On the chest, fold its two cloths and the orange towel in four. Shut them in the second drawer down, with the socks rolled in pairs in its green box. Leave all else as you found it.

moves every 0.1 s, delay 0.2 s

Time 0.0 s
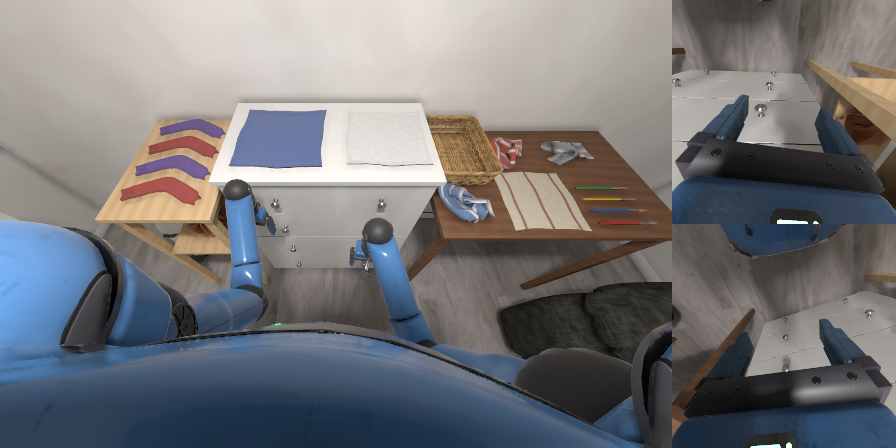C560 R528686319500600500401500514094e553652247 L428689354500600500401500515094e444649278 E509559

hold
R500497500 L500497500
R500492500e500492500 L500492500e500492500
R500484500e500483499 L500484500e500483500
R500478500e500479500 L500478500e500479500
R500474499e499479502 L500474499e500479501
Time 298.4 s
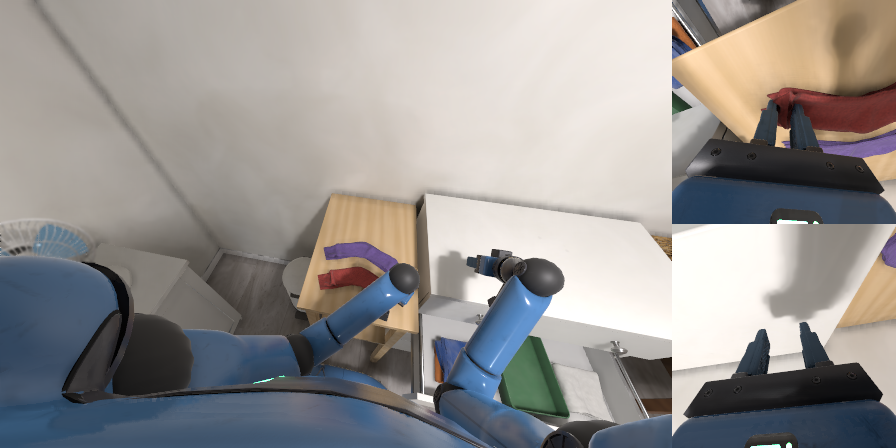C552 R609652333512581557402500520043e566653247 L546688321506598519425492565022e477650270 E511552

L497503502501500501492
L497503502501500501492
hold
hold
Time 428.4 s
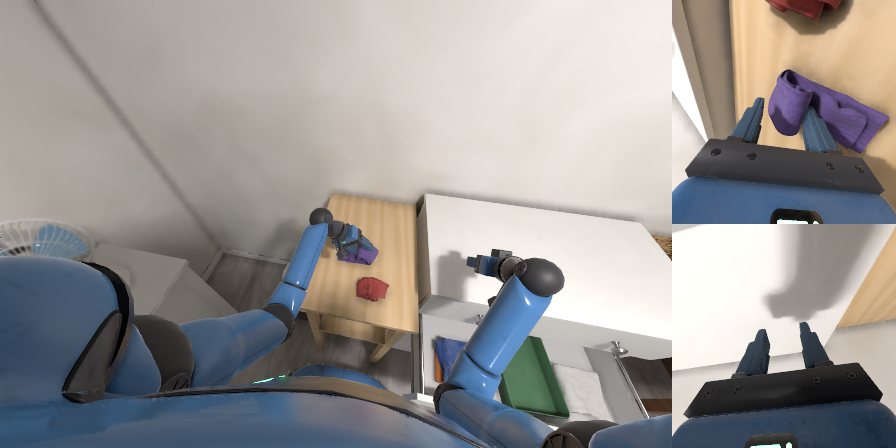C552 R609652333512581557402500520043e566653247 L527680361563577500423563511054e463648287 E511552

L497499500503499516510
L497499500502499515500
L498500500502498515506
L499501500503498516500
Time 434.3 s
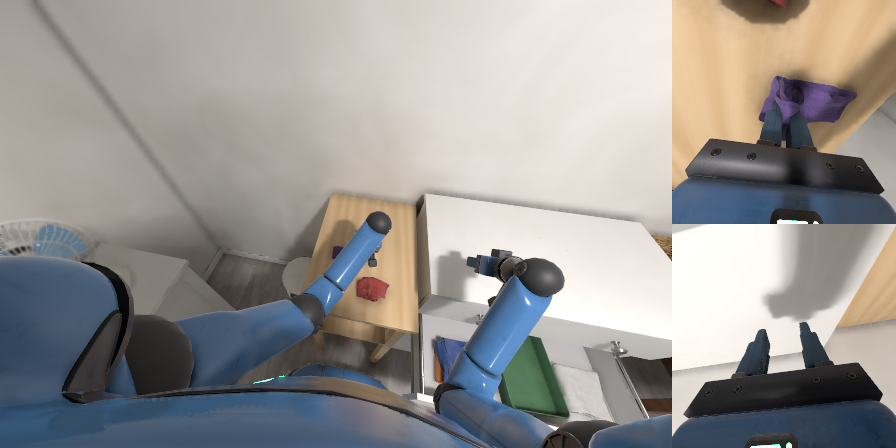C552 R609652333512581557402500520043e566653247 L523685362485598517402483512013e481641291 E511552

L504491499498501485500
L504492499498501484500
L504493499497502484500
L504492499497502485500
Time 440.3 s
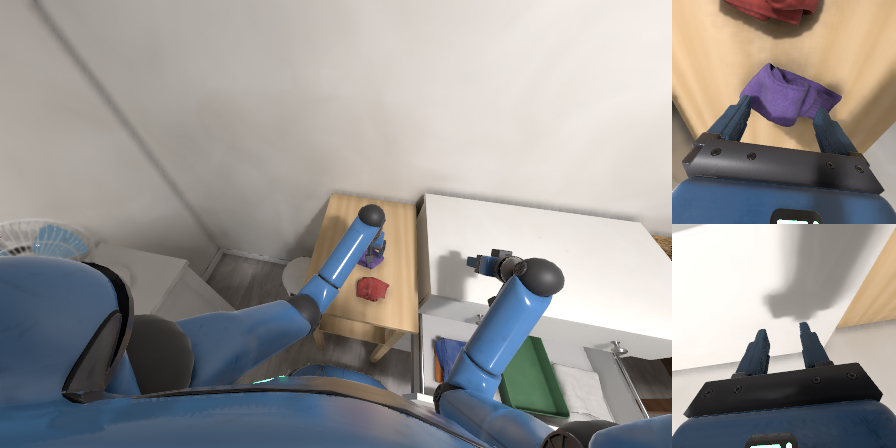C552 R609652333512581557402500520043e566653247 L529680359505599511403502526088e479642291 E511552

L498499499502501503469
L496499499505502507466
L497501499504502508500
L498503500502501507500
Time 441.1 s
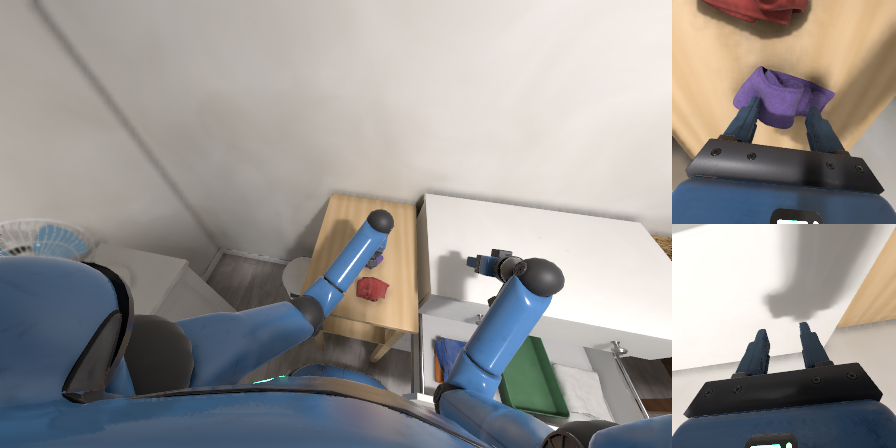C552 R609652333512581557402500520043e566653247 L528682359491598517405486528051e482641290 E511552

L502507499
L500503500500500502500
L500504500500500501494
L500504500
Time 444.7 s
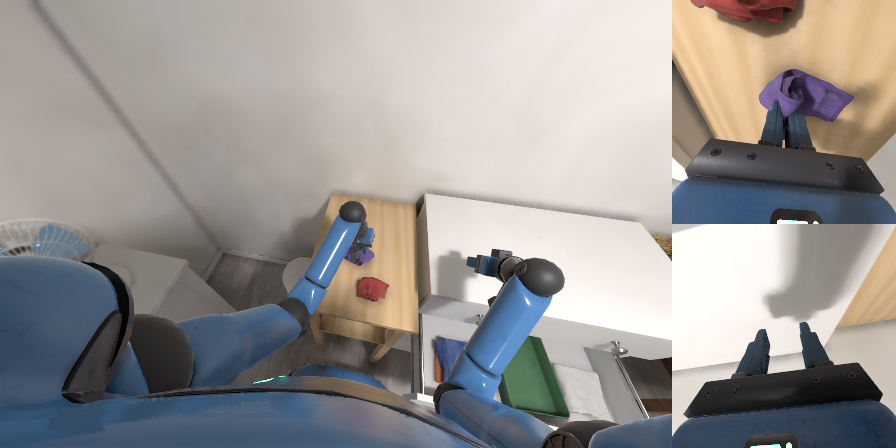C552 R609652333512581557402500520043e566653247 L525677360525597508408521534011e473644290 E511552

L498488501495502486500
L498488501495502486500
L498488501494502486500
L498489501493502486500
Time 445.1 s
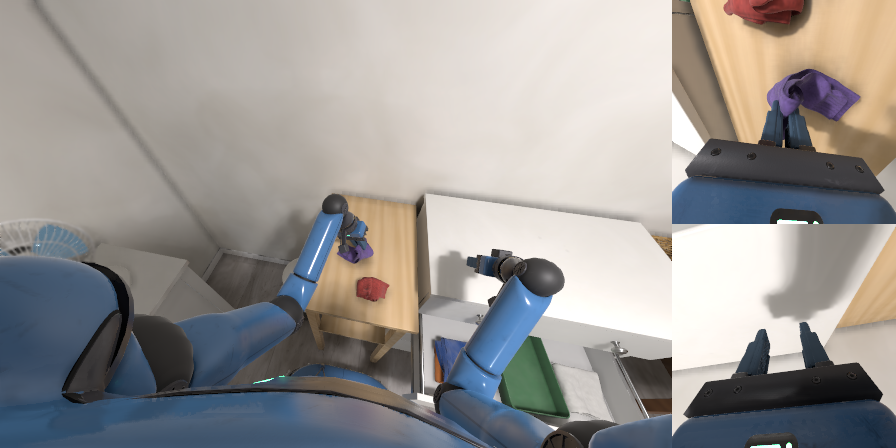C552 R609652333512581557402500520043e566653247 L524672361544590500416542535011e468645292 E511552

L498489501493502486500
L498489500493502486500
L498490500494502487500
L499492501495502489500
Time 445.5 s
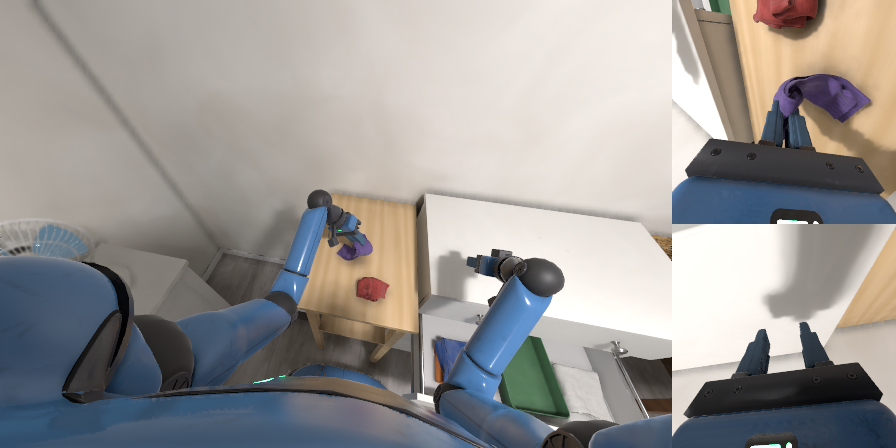C552 R609652333512581557402500520043e566653247 L524667361562578490428562532011e464644294 E511552

L499494501496501492500
L499496500498500495500
hold
hold
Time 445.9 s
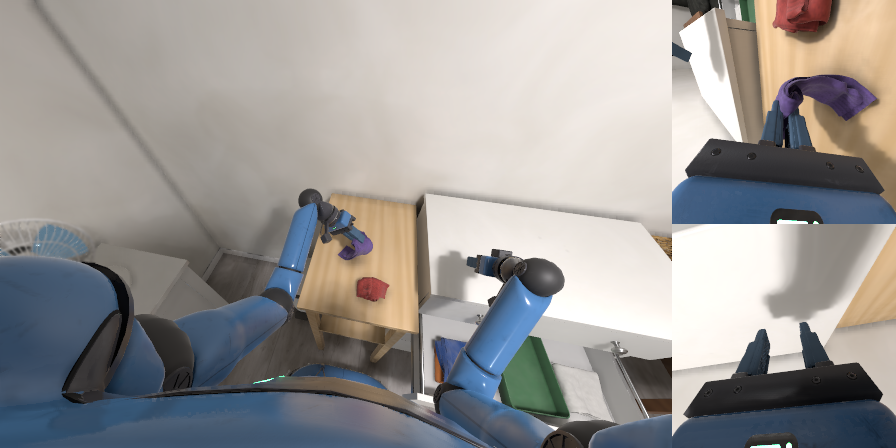C552 R609652333512581557402500520043e566653247 L523664361572567483438573528011e462644296 E511552

hold
hold
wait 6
L503502499499501499500
L506504499498502498500
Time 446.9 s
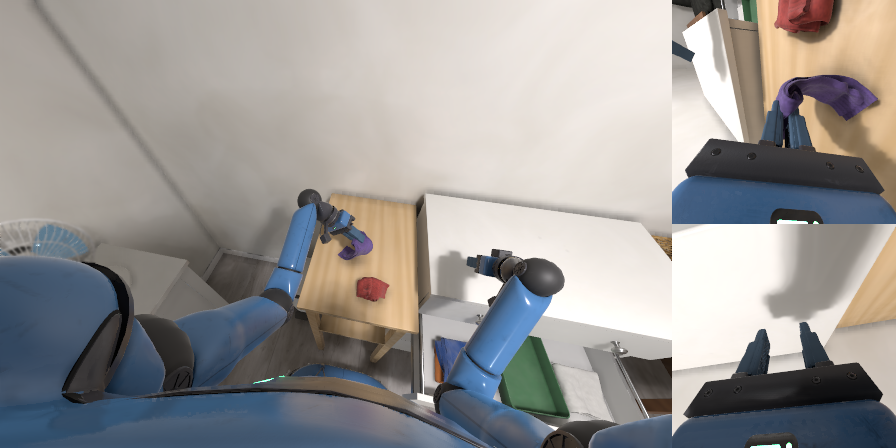C552 R609652333512581557402500520043e566653247 L523664361573567483439574529011e461644296 E511552

L509505499498503498500
L511506498499504497500
L511508497498504497500
L511508498498504497500
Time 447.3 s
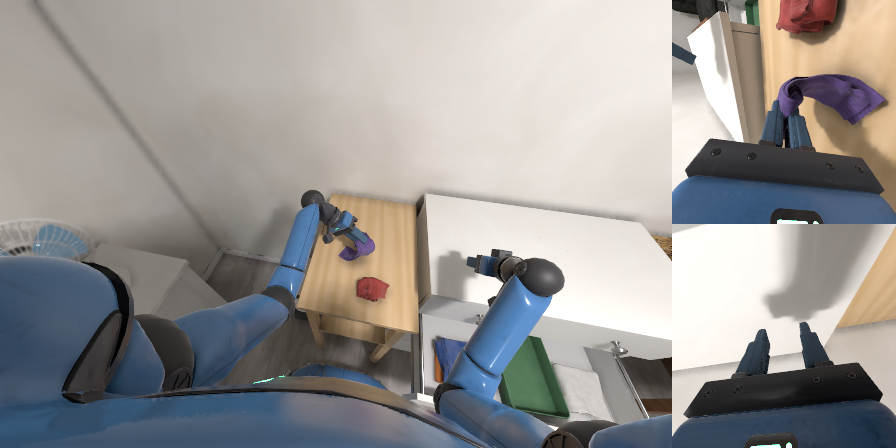C552 R609652333512581557402500520043e566653247 L527666361574564479442576529011e463643298 E511552

L511508498498503496500
L510509498498503496500
L509509498497503496500
L509509499497503495500
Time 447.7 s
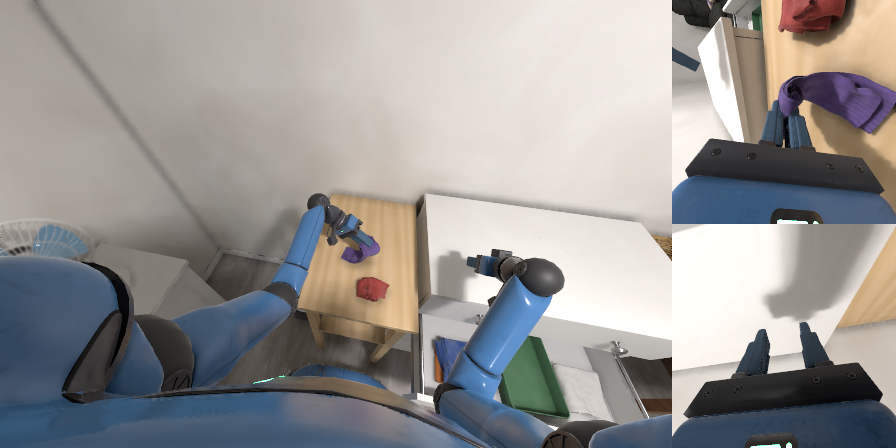C552 R609652333512581557402500520043e566653247 L532670360575560472447580530010e464641300 E511552

L509510499498502495500
L509510498498502496500
L509510498498502497500
L509510498498501497500
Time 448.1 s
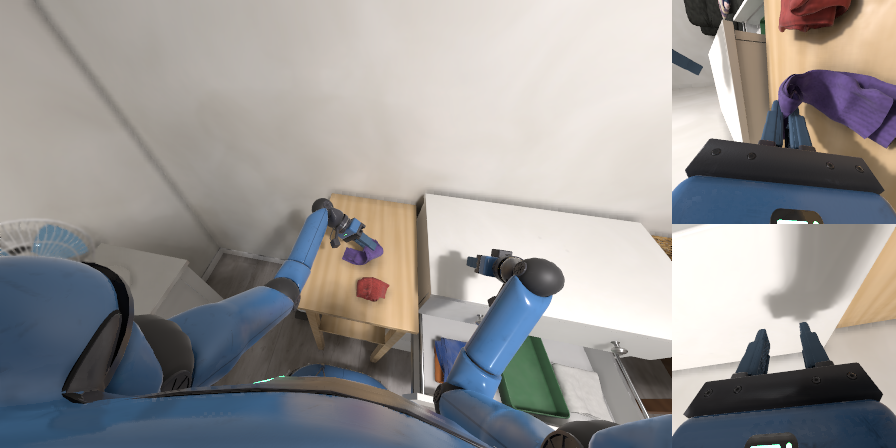C552 R609652333512581557402500520043e566653247 L535674359578554468453584528010e466640302 E511552

L506511498
L503511498500499500500
L500510499501499501500
L498508500502498502500
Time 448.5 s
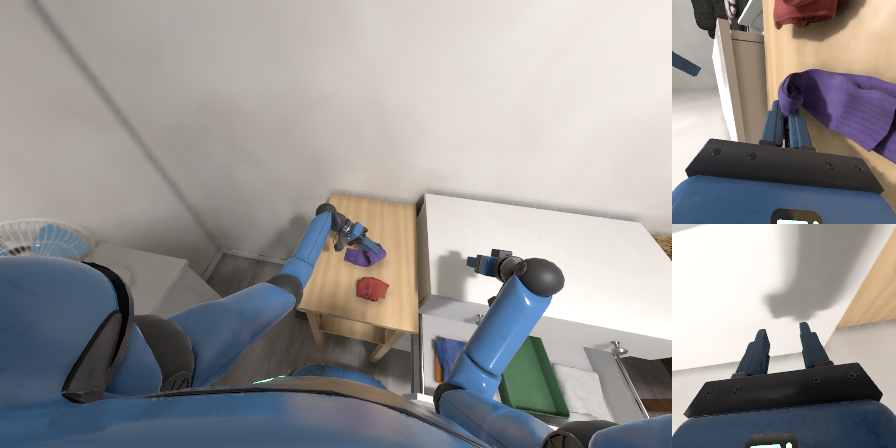C552 R609652333512581557402500520043e566653247 L539680359579552466456585527010e467638303 E511552

L498504500501499502500
hold
hold
hold
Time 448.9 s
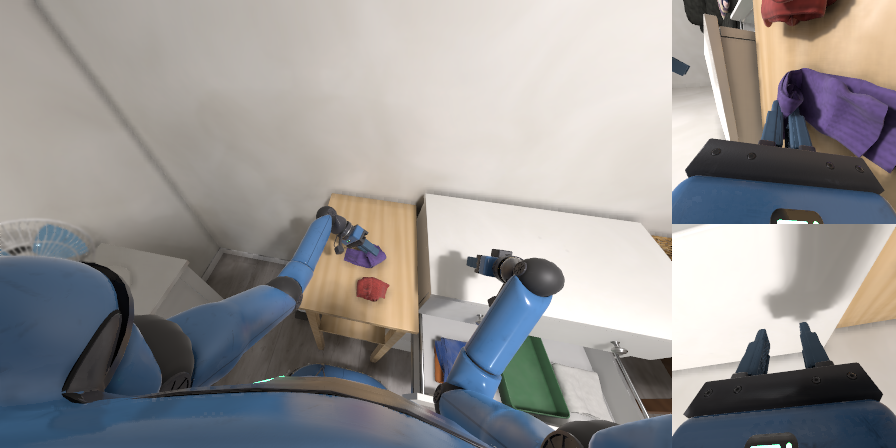C552 R609652333512581557402500520043e566653247 L538682359578554468453584528010e467639302 E511552

L498500499500498500500
L496500497501496500500
L496500496501495500500
L496500495501494501511
L498498495501494503500
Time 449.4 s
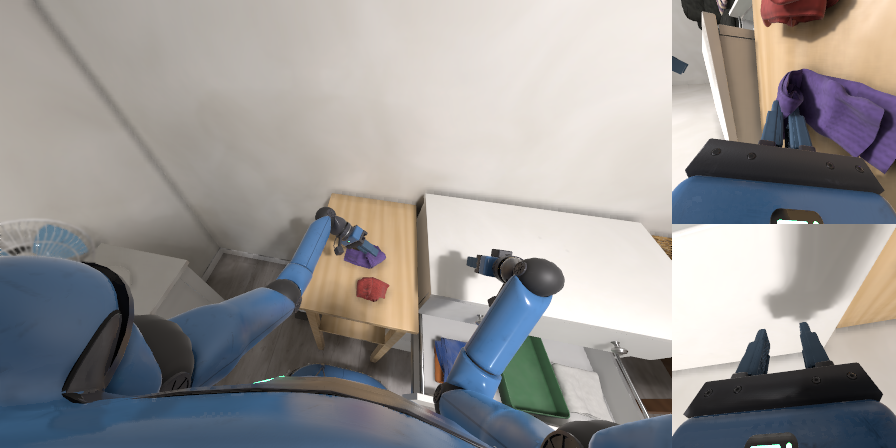C552 R609652333512581557402500520043e566653247 L537682358578555471452583527010e466641300 E511552

L501496495502494505518
L500496497503496508500
L497497500503498510505
L494498502505499512500
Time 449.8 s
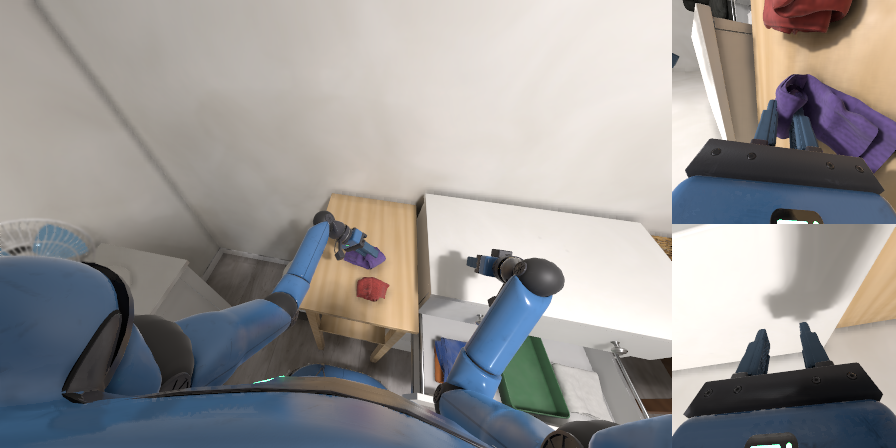C552 R609652333512581557402500520043e566653247 L537681356578560479445580524028e464645293 E511552

L491498503506499514500
L488498504507498515500
L486498504507498516500
L484497504507499516500
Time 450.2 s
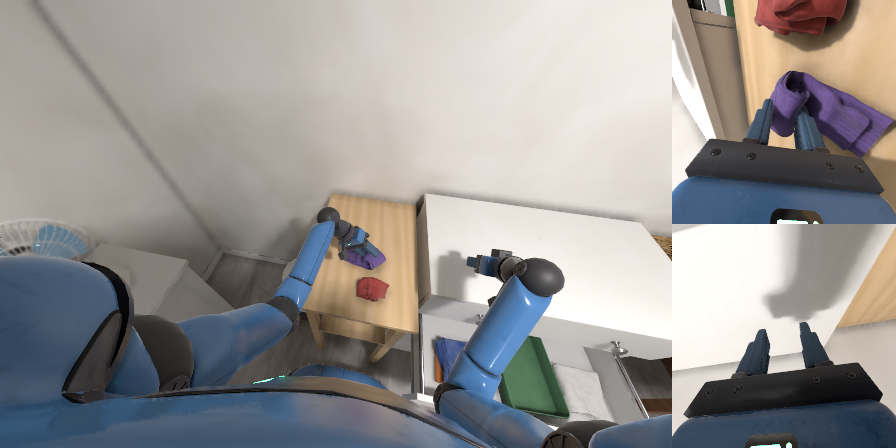C552 R609652333512581557402500520043e566653247 L534680357566574486431566528033e466646291 E511552

L483496505507499516503
L480496506507498517500
L478496507506498517509
L479499507505498516500
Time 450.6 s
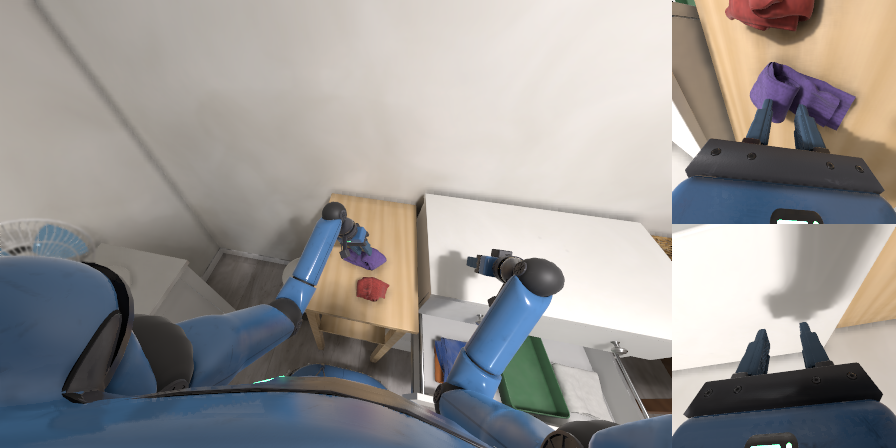C552 R609652333512581557402500520043e566653247 L527679359546589497416544532033e467646290 E511552

L482503506505498515510
L487506504504498514500
L492507502503499511500
L496504501502499506500
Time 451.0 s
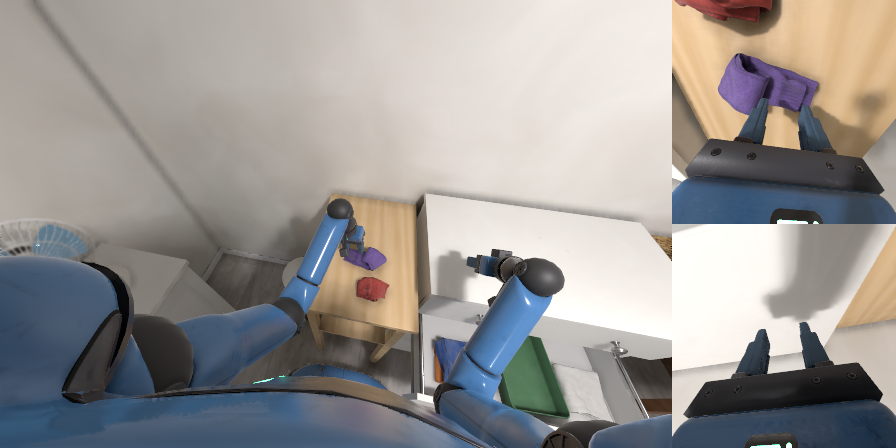C552 R609652333512581557402500520043e566653247 L517679362520598507407517531044e470645290 E511552

hold
hold
L503494499501501501507
L507488498502502502520
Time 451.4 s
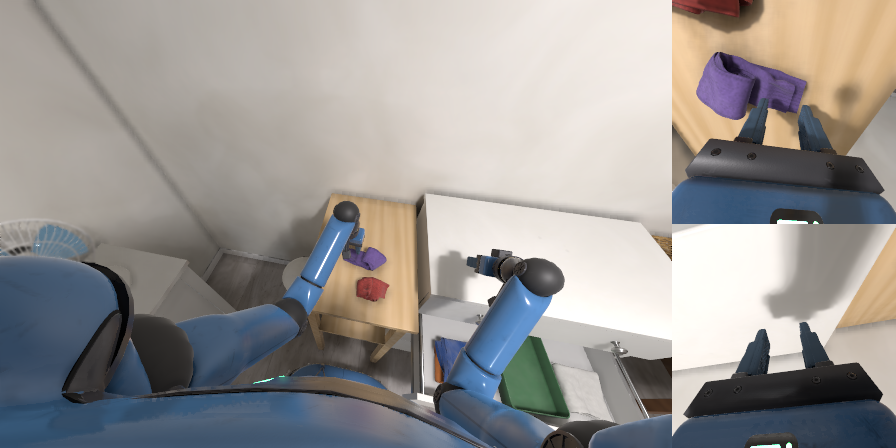C552 R609652333512581557402500520043e566653247 L515681363512599509405509530044e471645290 E511552

L512486497502503504500
L517487495502505505530
L522490493503506505500
L525494492502507505512
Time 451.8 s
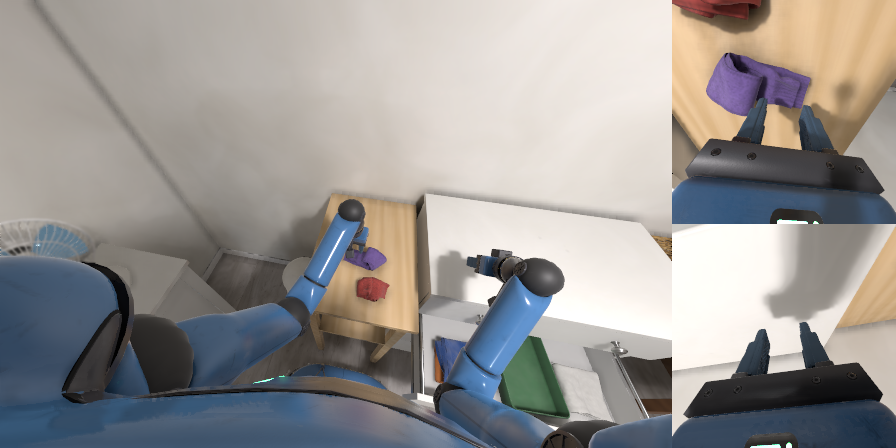C552 R609652333512581557402500520043e566653247 L519677362509599511406505533054e474644291 E511552

L526498492502507505500
L526501492502507505500
L522509492500507504500
L516515494499506503500
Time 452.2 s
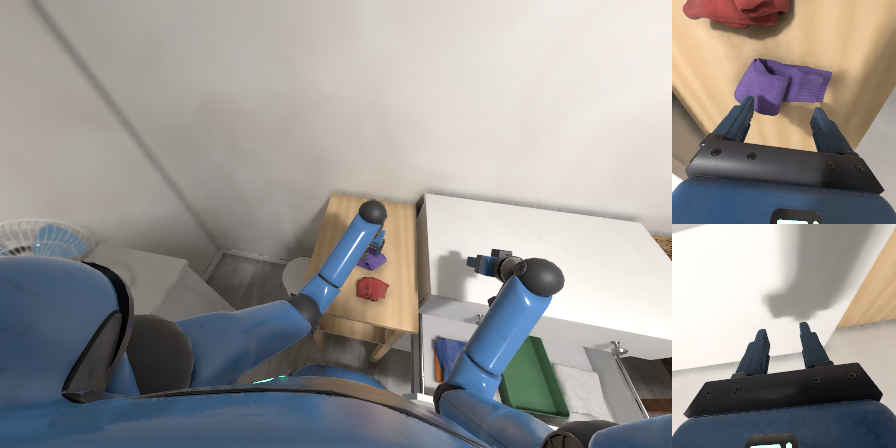C552 R609652333512581557402500520043e566653247 L531674358501599515410495544080e482641291 E511552

L508517497499503502500
L502515499
L500508500500500500500
L500502500
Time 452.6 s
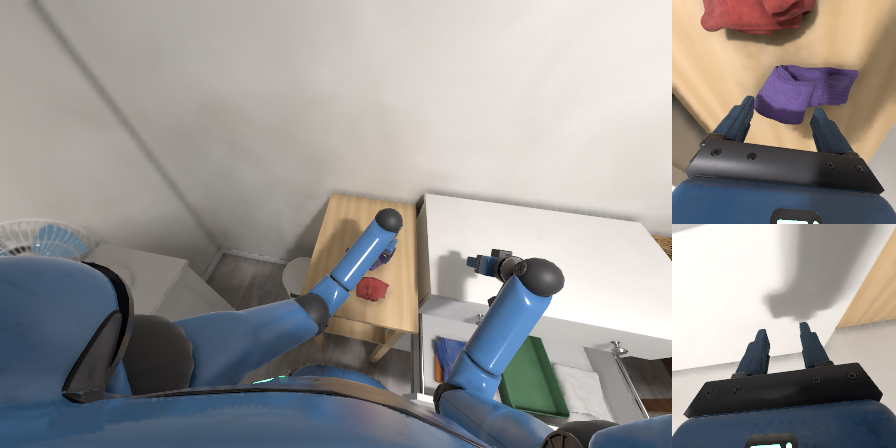C552 R609652333512581557402500520043e566653247 L536680356498599514414491550080e485640291 E511552

hold
hold
L500503497500500500508
L500507495
L500511497
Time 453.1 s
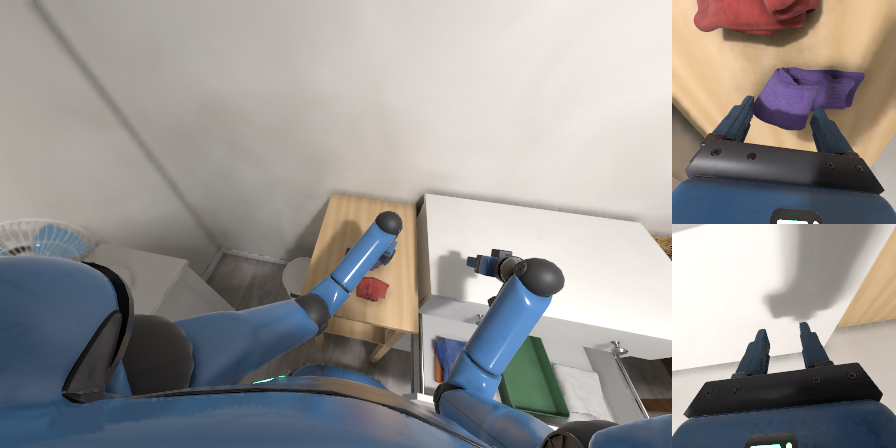C552 R609652333512581557402500520043e566653247 L537682356498599514414491550080e485640291 E511552

L500512499
L500507500
L500502500
hold
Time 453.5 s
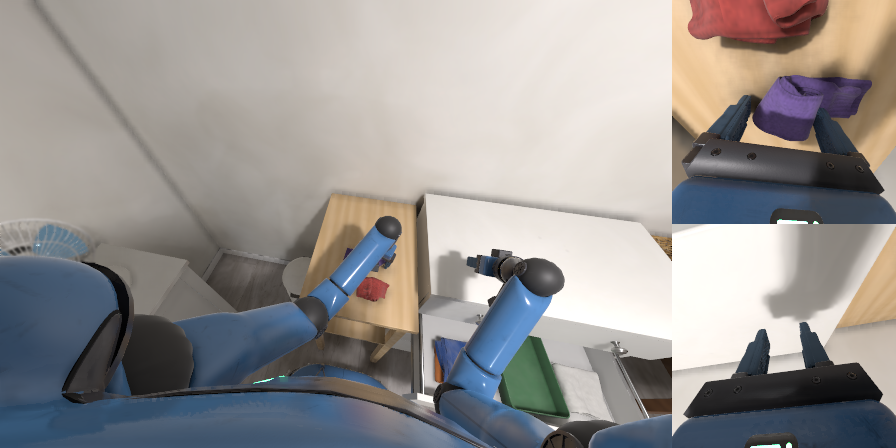C552 R609652333512581557402500520043e566653247 L537686355498599514414491550088e484641289 E511552

L500499500500500500491
L500499500
hold
hold
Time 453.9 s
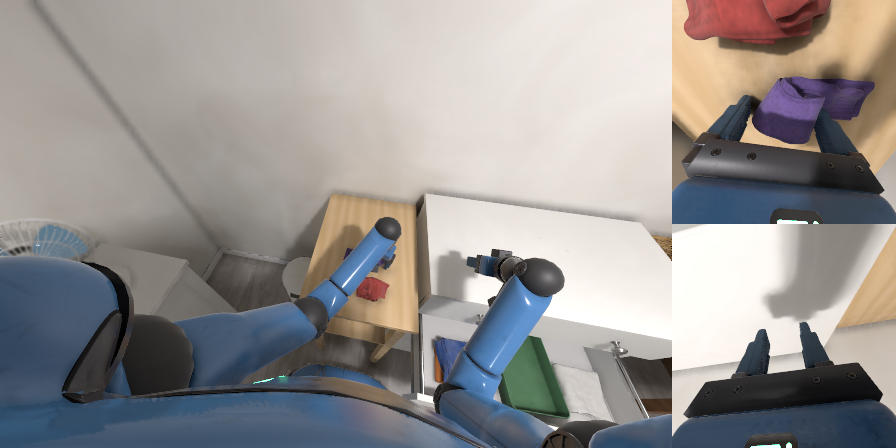C552 R609652333512581557402500520043e566653247 L537687355498599514414491550088e484641289 E511552

hold
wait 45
L499500500500500500490
hold
L499500500500500500490
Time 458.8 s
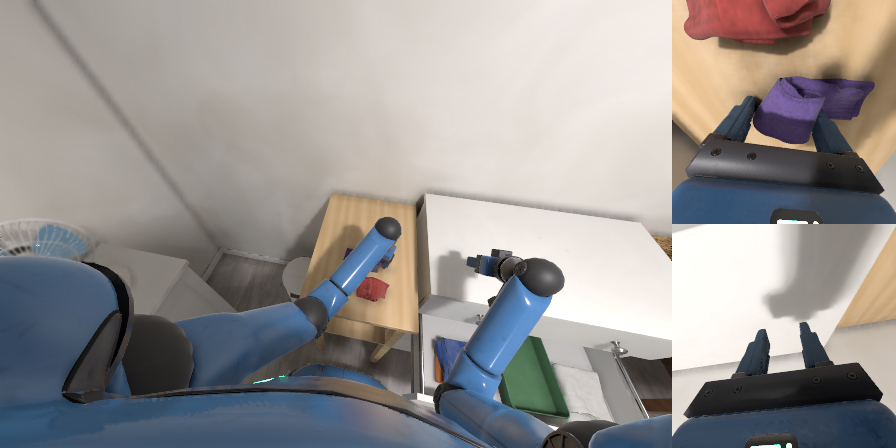C552 R609652333512581557402500520043e566653247 L537687355498599514414491550079e484641289 E511552

L498499501500500500490
L498499501500500500490
L499500501500500500490
L498500501500500500490
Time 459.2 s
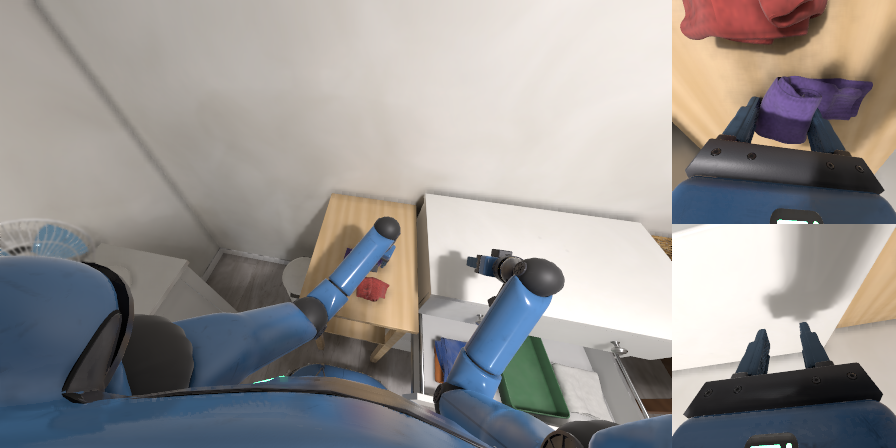C552 R609652333512581557402500520043e566653247 L536687355498599513414491550059e484641289 E511552

L498500501500500500490
L498500501500499500490
L498500501500499500490
L498499501500500500490
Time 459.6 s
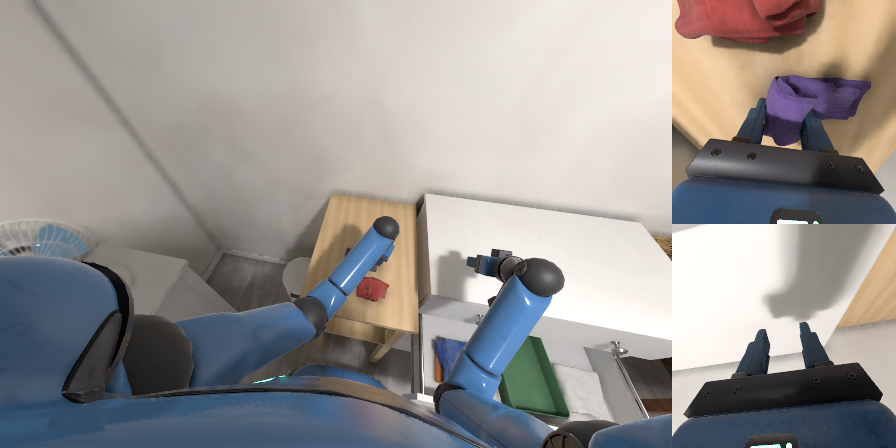C552 R609652333512581557402500520043e566653247 L535687356498599513414491550040e483641290 E511552

L499499500500500500490
L499500500500500500490
L498500501500500500490
L498500501500500500490
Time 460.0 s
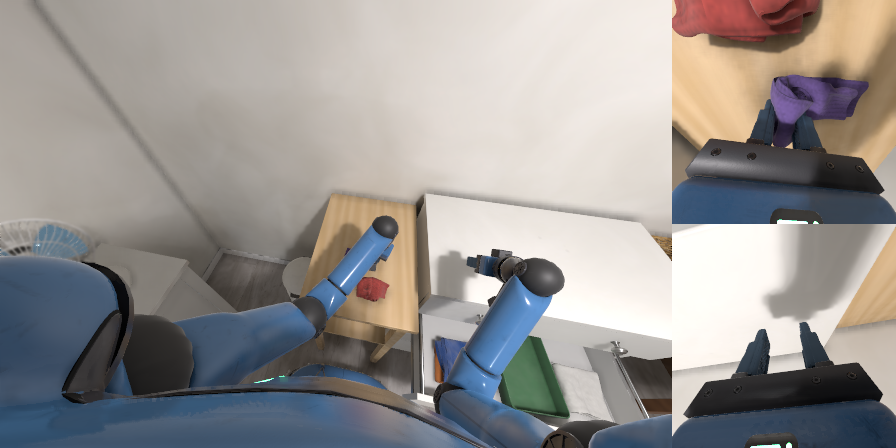C552 R609652333512581557402500520043e566653247 L535687356498599513414491550021e483641290 E511552

L499500500500500500491
L500500500500500500492
L500500500500500500492
L500500500500500500493
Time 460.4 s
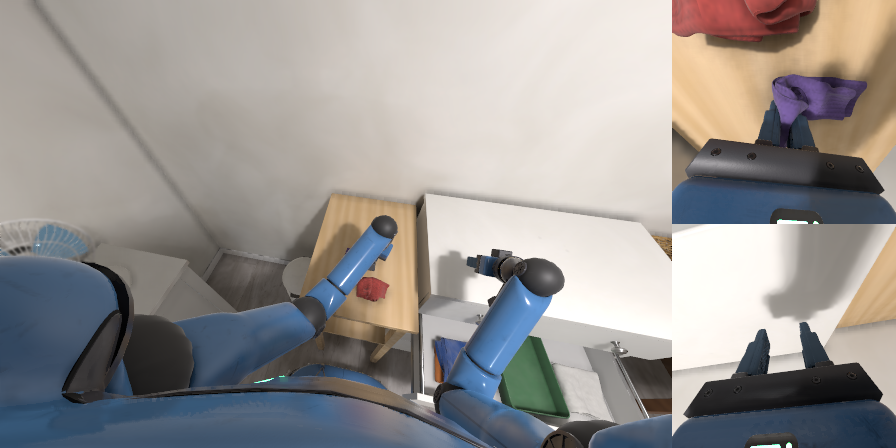C552 R609652333512581557402500520043e566653247 L534687356498599513414491550015e483641290 E511552

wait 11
L499497500498500497500
L499494500496500493500
L499492500494500489500
L498491500493500487500
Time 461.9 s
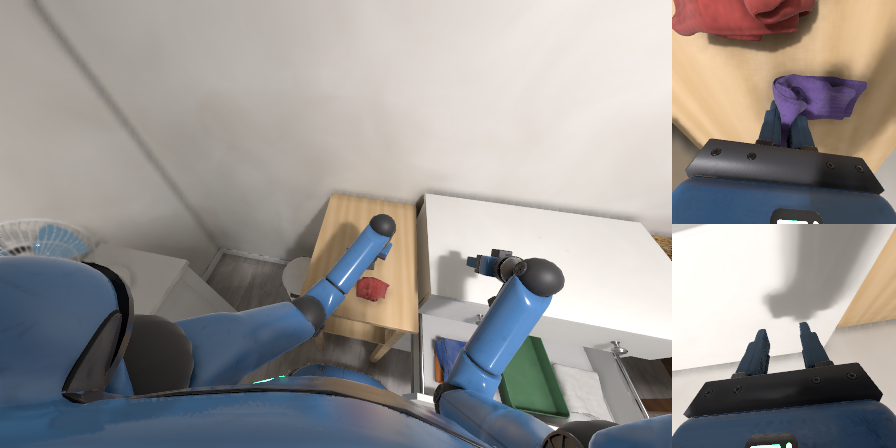C552 R609652333512581557402500520043e566653247 L534686356501599511413495550014e482641290 E511552

L497491500492499486500
L497492500492499485500
L497494500492499485500
L497494501492499485500
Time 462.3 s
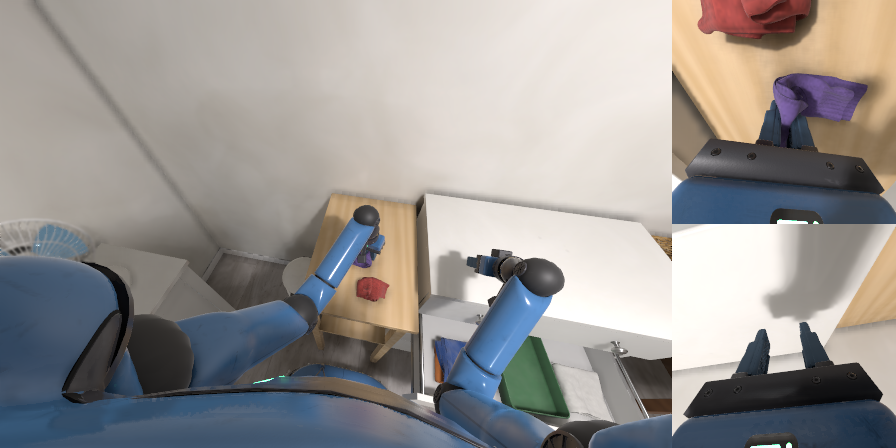C552 R609652333512581557402500520043e566653247 L533682356521598501414518548014e477642291 E511552

L497495501492499485500
L496496500492499485500
L495497500492499485500
L495498501493499484500
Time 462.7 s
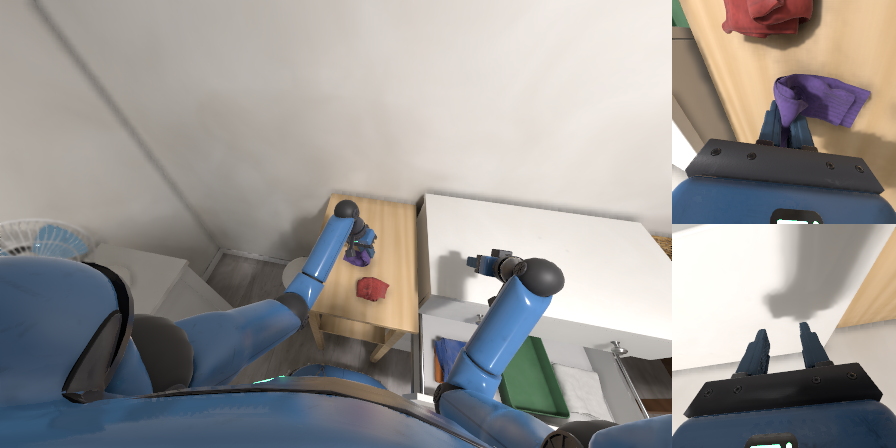C552 R609652333512581557402500520043e566653247 L532680357542590490420542543014e472643293 E511552

L495498501493499484500
L494499501492499485500
L493500501492499485500
L493501502493499485500
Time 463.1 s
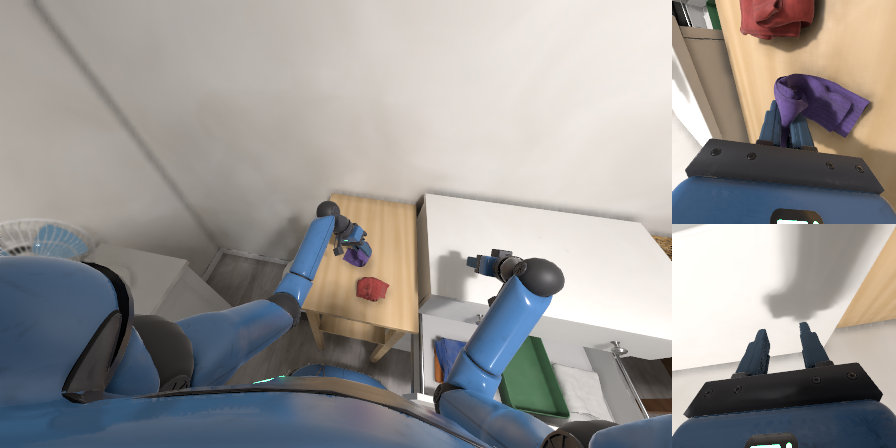C552 R609652333512581557402500520043e566653247 L529679357562576482432564536014e466644293 E511552

L492502502494498487500
L491503502494498489500
L492504501495498492500
L495503501497499494500
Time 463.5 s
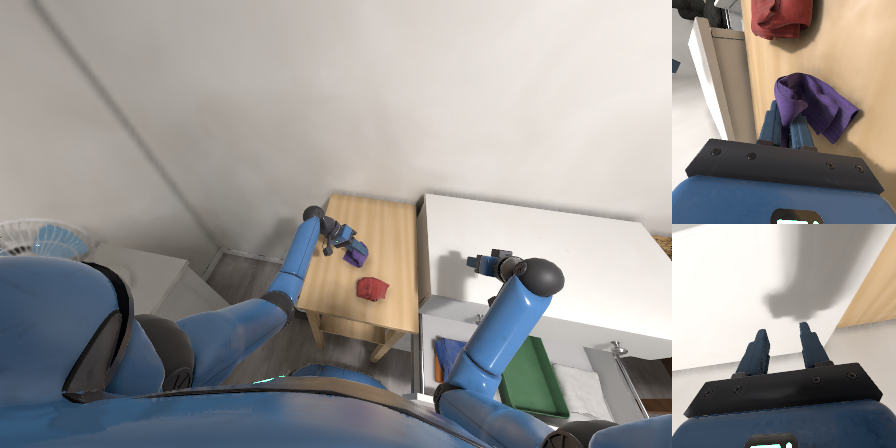C552 R609652333512581557402500520043e566653247 L526680358577560476446580527014e462645294 E511552

L497502501
hold
hold
hold
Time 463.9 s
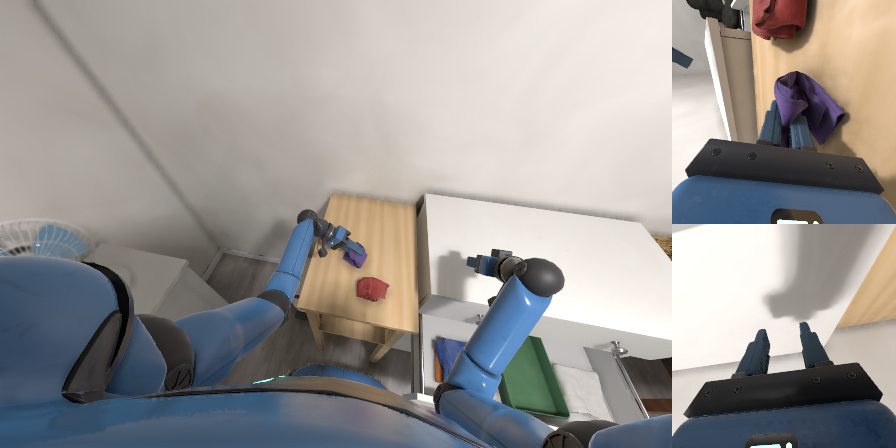C552 R609652333512581557402500520043e566653247 L524681359581553475452585524014e460644295 E511552

hold
L497501500500503499500
L494502501500507500510
L496499501500506503500
L500495500502503505516
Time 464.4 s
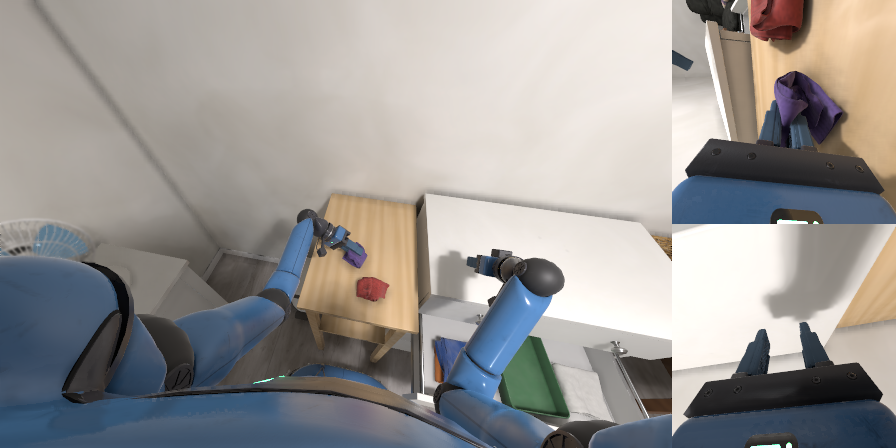C552 R609652333512581557402500520043e566653247 L523682359580553472453585525014e460644296 E511552

L500495500504501507500
L497497501504500510508
L494498502506499512500
L491499504508499513500
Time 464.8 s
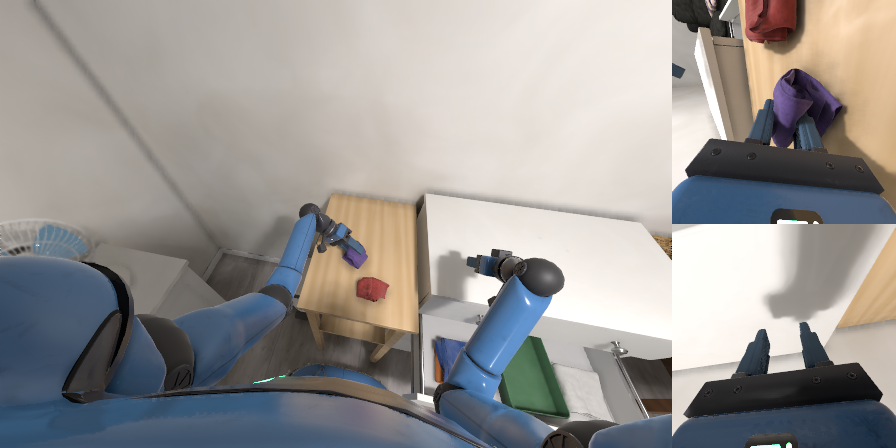C552 R609652333512581557402500520043e566653247 L522680359574561471446579531034e461643298 E511552

L488500505509498514500
L486500506509498514500
L485498506509498515500
L485495506509498516510
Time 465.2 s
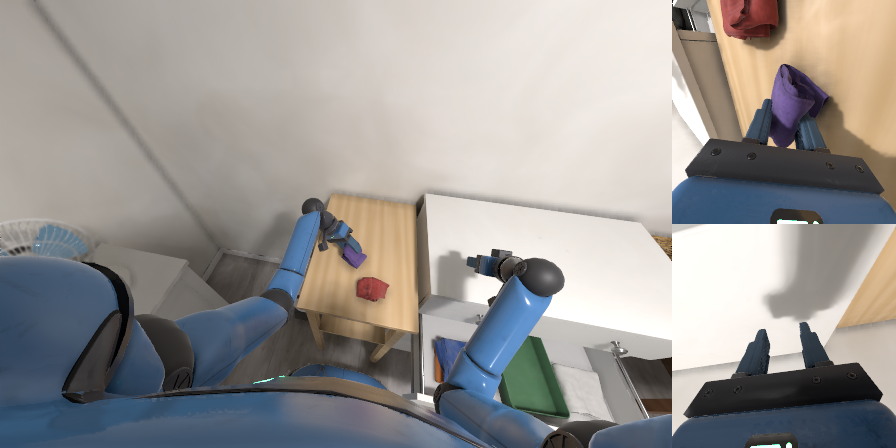C552 R609652333512581557402500520043e566653247 L518680361560578482431562538034e462644296 E511552

L488491505509499516500
L492487504508499516530
L500485501508498516500
L508487497509497515540
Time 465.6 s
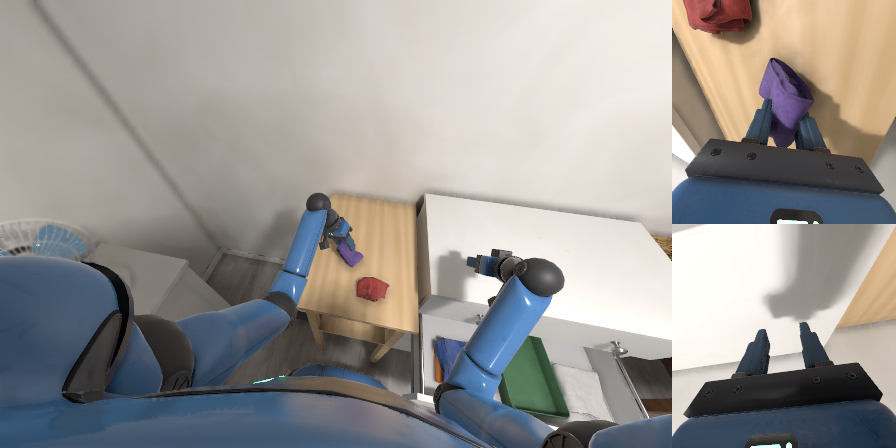C552 R609652333512581557402500520043e566653247 L511676364536593496417535543034e465644294 E511552

L514493493508498515534
L516499491507498514526
L515504493506498512500
L512507495504499509500
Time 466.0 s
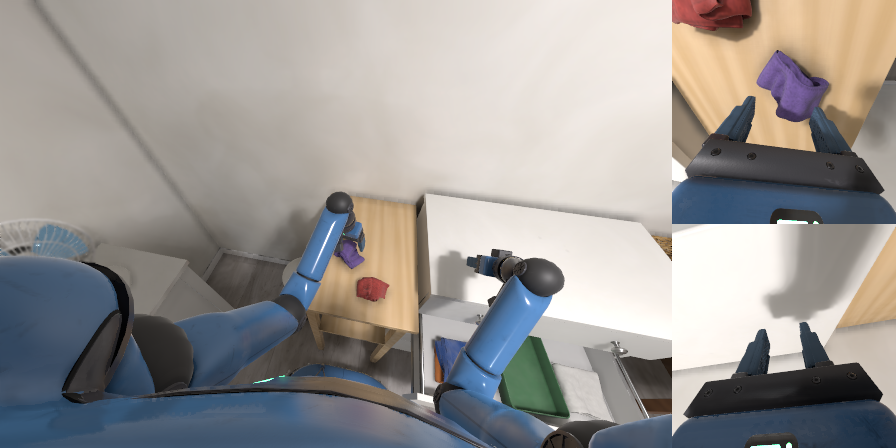C552 R609652333512581557402500520043e566653247 L516673362517598507410512543084e470644292 E511552

L506505497
hold
L500500500500500500500
hold
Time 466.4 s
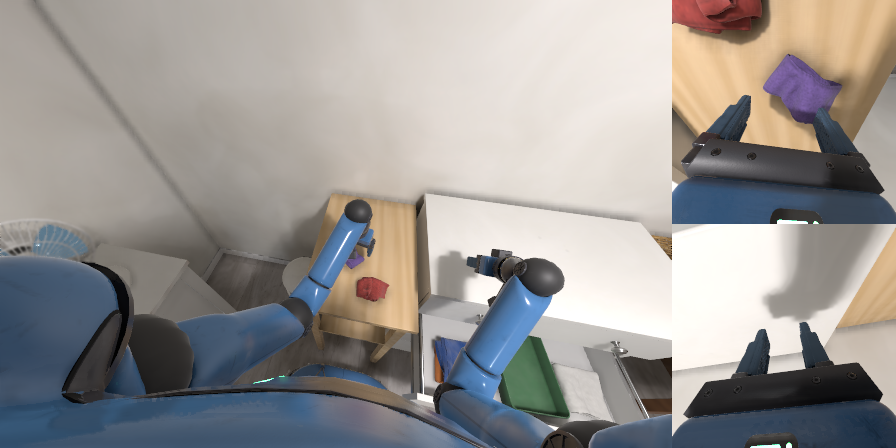C552 R609652333512581557402500520043e566653247 L520675360506599512409500542089e474644290 E511552

hold
hold
L494500502500500500497
L487500504501501501496
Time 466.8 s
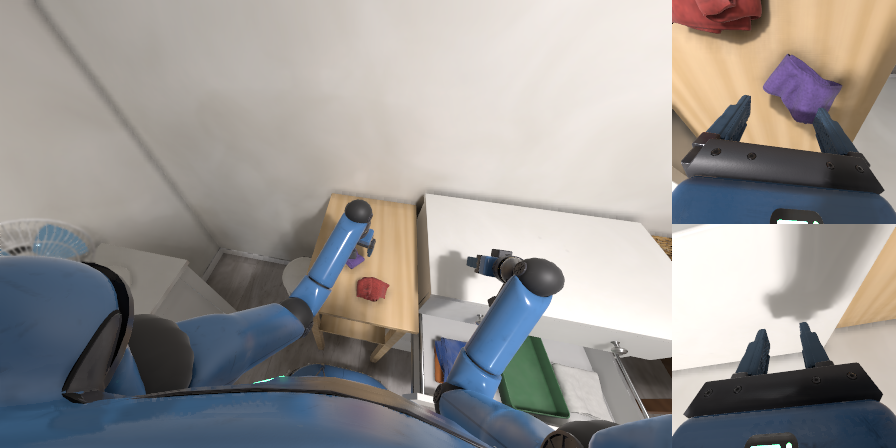C552 R609652333512581557402500520043e566653247 L520675360506599513409500542089e475644290 E511552

L485501505501502501500
L487502504500502501500
L488503504500502502500
L489503504501502502497
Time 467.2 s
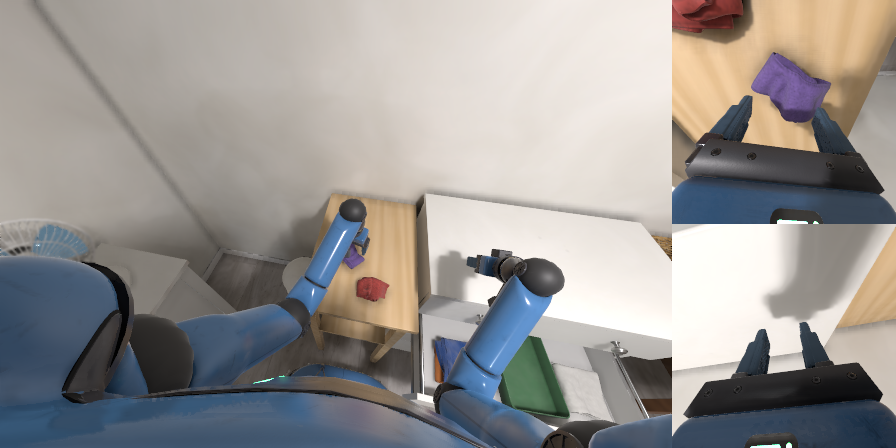C552 R609652333512581557402500520043e566653247 L515675362505599513410499543085e473644290 E511552

L491503503501502501500
L492503502501502501500
L494503502501502502500
L496504502501502502497
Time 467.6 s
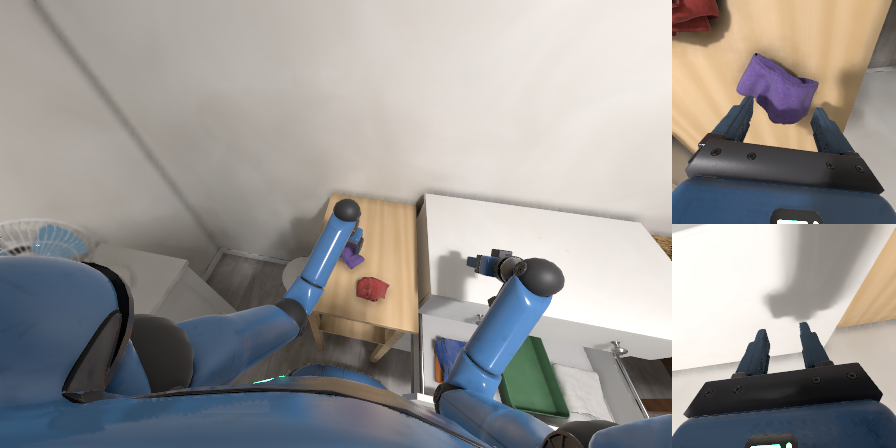C552 R609652333512581557402500520043e566653247 L510677363503599514411497546082e471645290 E511552

L498504501
L499505500500501501500
L499507499501502501500
L500508499501502502500
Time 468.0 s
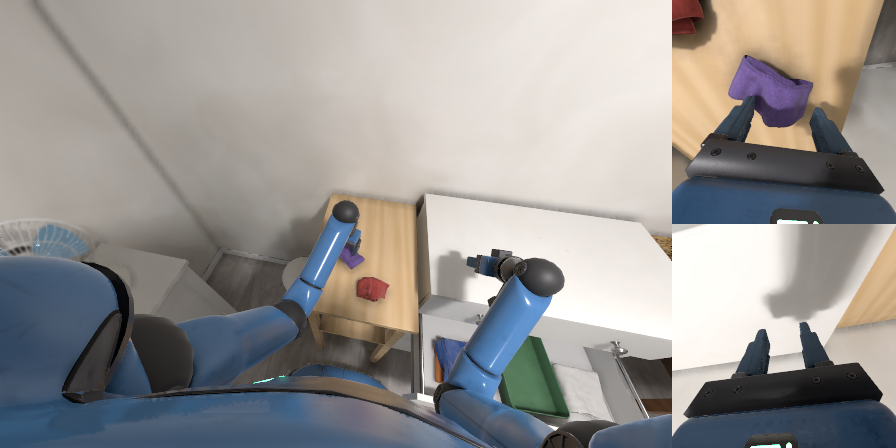C552 R609652333512581557402500520043e566653247 L509679364502599515413494548079e470645289 E511552

L500509500501502502500
L500511500
L500513500501501501500
L500511500501502502500
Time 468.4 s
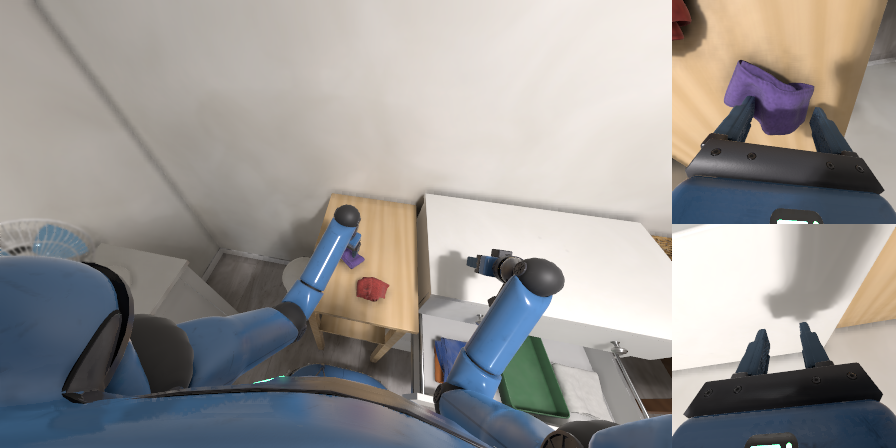C552 R609652333512581557402500520043e566653247 L509684364500599516414491551079e470646288 E511552

L500506500501501501500
L500503499
L500504500500500500491
hold
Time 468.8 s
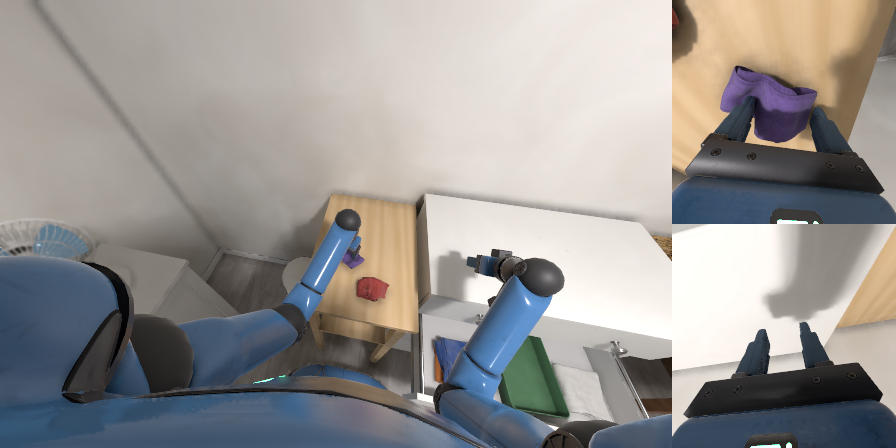C552 R609652333512581557402500520043e566653248 L509686364499598517415490552078e470647287 E511552

L499503500500500501500
hold
hold
L499503500
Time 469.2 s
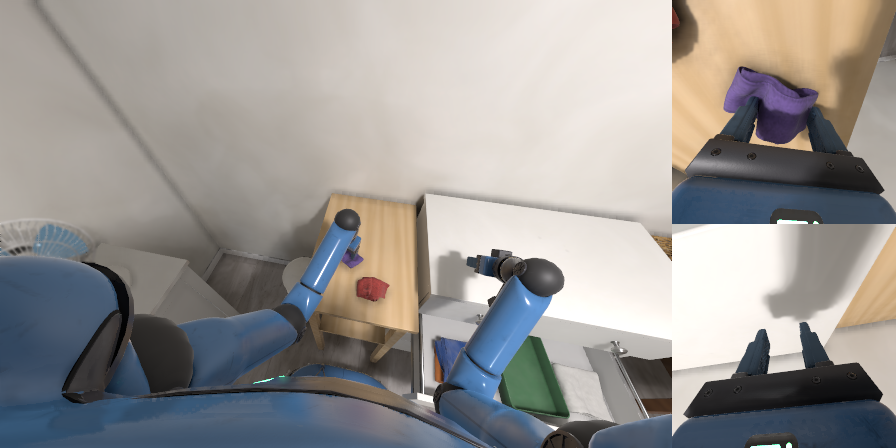C552 R609652333512581557402500520043e566653247 L509686364499599517415491552070e470646287 E511552

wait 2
L499503500500500501490
L498503501500500501490
L498503501501500501490
L498503501501500501490
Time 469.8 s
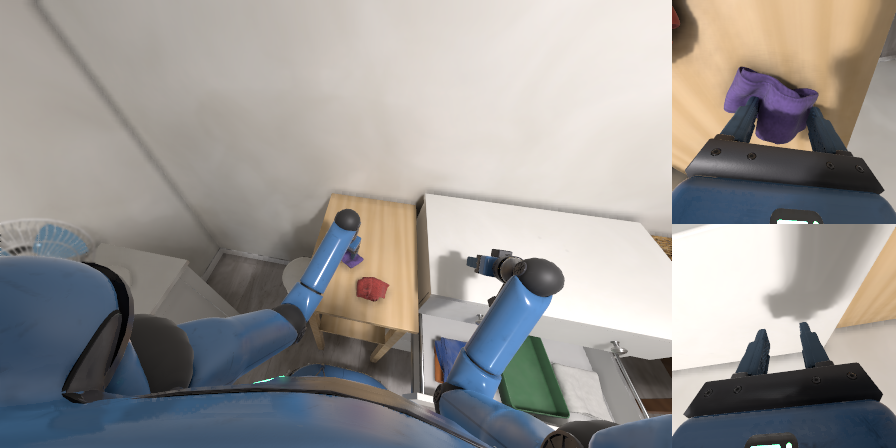C552 R609652333512581557402500520043e566653247 L509686364499599517415491552069e470646287 E511552

L497502501500500501490
L497502501500500501490
L497502501500500501490
L498502501500500501490
